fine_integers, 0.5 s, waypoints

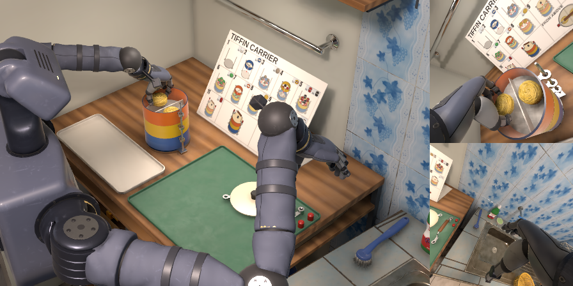R 569 -227 392, 0 0 -100, 100 0 0, 96, tips 15 -12 123, 21 106 124, 4 106 125, -13 107 122, -28 104 102. L 540 523 145, -2 17 -99, -97 -26 -2, 29, tips 15 -16 124, 15 -76 125, 6 -45 63, -10 -42 56, -22 -42 51. Base. Camera -93 -1064 1332, 36 69 -63, 88 -47 -1
56942,-22745,39206,-22212,-22214,13,9600,1496,-1204,12306,2111,10565,12424,396,10633,12532,-1254,10668,12163,-2814,10435,10223,53964,52297,14450,-23921,18343,1865,2920,1484,-1612,12415,1490,-7583,12531,610,-4480,6253,-1034,-4202,5605,-2209,-4218,5090,0,0,0

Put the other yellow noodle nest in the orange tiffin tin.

56901,-22754,39232,-22211,-22216,4,9600,1492,-1200,12307,2112,10562,12425,393,10631,12533,-1256,10666,12164,-2816,10434,10224,53848,52273,13031,-23899,18313,1814,1484,1484,-2011,12365,1540,-7183,12481,610,-4482,6245,-1055,-4222,5596,-2170,-4218,5072,1,4,-1
